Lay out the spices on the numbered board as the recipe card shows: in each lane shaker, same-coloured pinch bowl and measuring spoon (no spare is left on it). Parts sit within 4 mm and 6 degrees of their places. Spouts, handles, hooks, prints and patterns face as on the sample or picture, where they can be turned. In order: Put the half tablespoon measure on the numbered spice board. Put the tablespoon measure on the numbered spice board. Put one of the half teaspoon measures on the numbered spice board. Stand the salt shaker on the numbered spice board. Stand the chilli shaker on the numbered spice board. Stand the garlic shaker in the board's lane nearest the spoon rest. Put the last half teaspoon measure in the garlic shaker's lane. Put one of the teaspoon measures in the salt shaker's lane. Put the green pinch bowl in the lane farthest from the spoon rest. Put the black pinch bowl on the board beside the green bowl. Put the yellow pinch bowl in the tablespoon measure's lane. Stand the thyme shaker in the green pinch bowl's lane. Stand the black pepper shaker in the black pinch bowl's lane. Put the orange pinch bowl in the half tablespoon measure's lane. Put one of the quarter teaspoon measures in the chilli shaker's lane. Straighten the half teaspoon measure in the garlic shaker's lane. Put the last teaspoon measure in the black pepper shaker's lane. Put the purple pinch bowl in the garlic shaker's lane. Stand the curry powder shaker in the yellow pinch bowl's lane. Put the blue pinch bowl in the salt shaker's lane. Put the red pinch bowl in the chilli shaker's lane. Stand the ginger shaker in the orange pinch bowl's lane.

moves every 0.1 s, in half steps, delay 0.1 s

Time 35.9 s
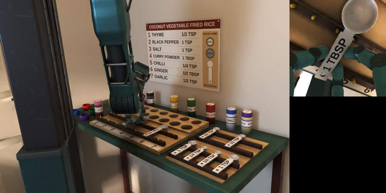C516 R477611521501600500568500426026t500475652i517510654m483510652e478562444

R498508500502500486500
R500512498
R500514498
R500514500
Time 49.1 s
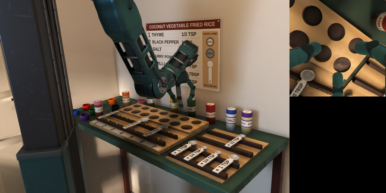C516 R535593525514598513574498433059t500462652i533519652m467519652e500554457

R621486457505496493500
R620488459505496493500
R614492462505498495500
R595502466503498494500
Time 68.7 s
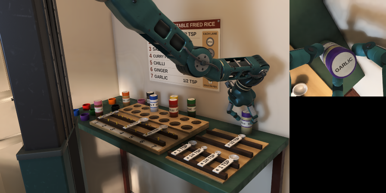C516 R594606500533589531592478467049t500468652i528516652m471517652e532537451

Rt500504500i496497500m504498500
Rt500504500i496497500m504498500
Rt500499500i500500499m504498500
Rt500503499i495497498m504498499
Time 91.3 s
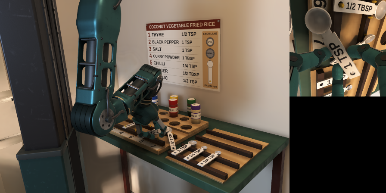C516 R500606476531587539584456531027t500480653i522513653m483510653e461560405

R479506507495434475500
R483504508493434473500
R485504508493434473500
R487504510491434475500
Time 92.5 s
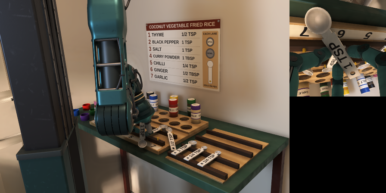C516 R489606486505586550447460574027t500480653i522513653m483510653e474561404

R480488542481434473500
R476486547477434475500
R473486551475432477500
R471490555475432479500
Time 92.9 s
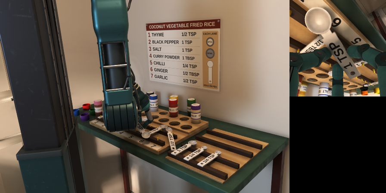C516 R484603495500593537411483542027t500480653i522513653m483510653e476563416

R470494557477430479500
R470498559480428481500
R470500561482428486500
R468502562483426488500
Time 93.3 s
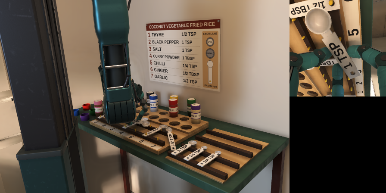C516 R477602508499598520400501491027t500480653i522513653m483510653e474564431

R470502563487426490500
R469504565491426493500
R469504565491424493500
R470506563493426495500
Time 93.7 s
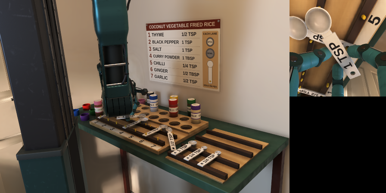C516 R470603522498600509421504439027t500480653i522513653m483510653e472562442

R470510559494428497500
R475518551496438498500
R481524540498452500500
R487528524498468502500
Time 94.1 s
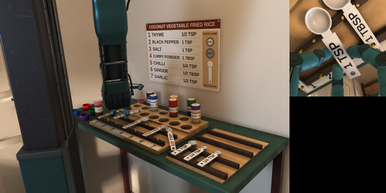C516 R464606534499600503460502408027t500480653i522513653m483510653e470560451

R494528511500484502500
R498518502
hold
R500500500500500500500
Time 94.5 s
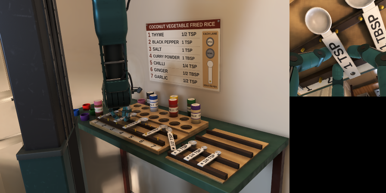C516 R463610536497600502470501404027t500480653i522513653m483510653e470559453

R500500500
R500502500
R499508504498500500500
R497512506
R498516504498500500500
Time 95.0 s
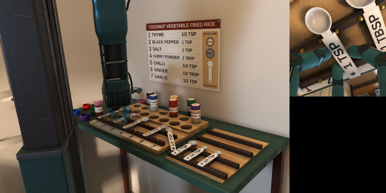C516 R463611536498600501471501404027t500480653i522513653m483510653e470559454

R500516502i500500499m500500499
R500510500t500500499m499500499
hold
Ri498499499
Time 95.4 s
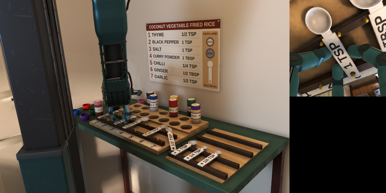C516 R463614537498600500471500404027t500480652i523513652m483510652e470559455

R500500500t500499501
Ri506504500
Rt500500502i512507500m501500501
Rt500501501
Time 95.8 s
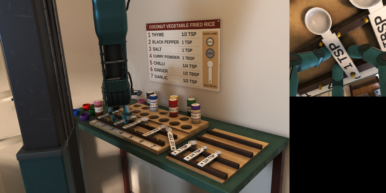C516 R463614537498600500471500404029t500479653i523513652m482510652e470559455

Rt500501499i506503500
Ri499500500
Rt500500499
hold
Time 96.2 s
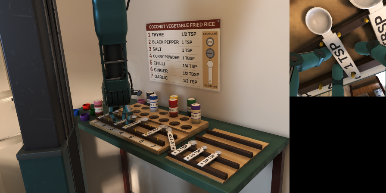C516 R463614537498600500471500404035t500481652i533519652m483510653e470559455

Ri498499500
hold
hold
R498500504
R495498505
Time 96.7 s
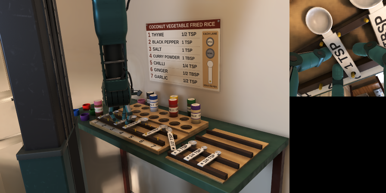C516 R463614537498600500471500404033t500480652i530517652m483510653e470559455

R498484500500502500500
R507468491500504500500
R521456475500510498500
R538448455500516498500
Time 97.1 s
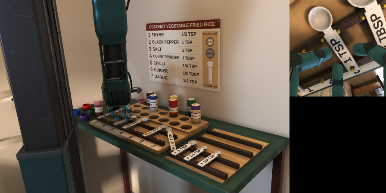C516 R463610536498600501468500405033t500480652i530517652m483510653e470559455

R553446436498524500500
R563446421498530500500
R567450416498532500500
R570452414498532498500
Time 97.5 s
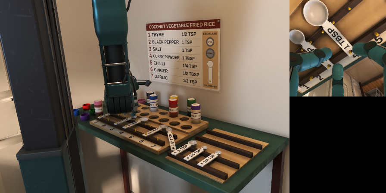C516 R475598522498600501451500413033t500480652i530517652m483510653e473562445

R570454414498532498500
R570454412496532498500
R570458414496532499500
R567464418498530500500
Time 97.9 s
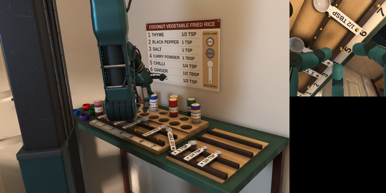C516 R490588503499600501432500427033t500480652i530517652m483510653e475563434

R558474429498526498500
R546486441498522498500
R533500460498516498500
R521510475498510498500
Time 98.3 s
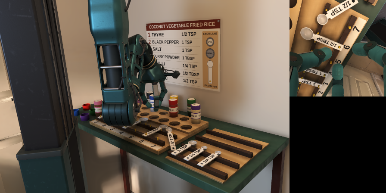C516 R501583488499600501419500441033t500480652i530517652m483510653e475564426

R511508489
R502504496
hold
hold
hold
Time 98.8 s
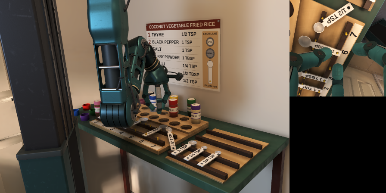C516 R503584486500600500418500443033t500480652i530517652m483510653e474564423

B500500495
B500500487
B500500476
R502500500 B500500466
B500500458
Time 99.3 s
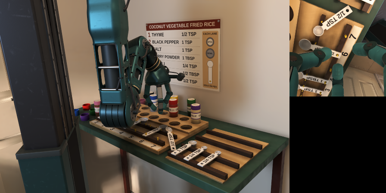C516 R506584484500600500416501446033t500480652i530517652m483510653e474564422

B500500450
B500500443
B500500437
R500500498 B500500431
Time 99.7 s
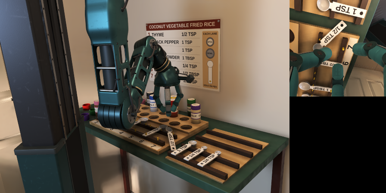C516 R514584476500600500409500459033t500480652i530517652m483510653e474564420

B500500426
B500500423
B500500421
B500500420
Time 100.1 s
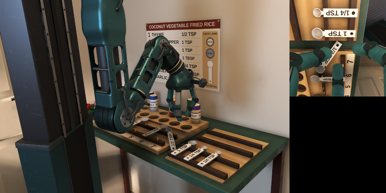C516 R524584462500600500402500480033t500480652i530517652m483510653e472564416

B500500420
B500500421
B500500423
B500500427
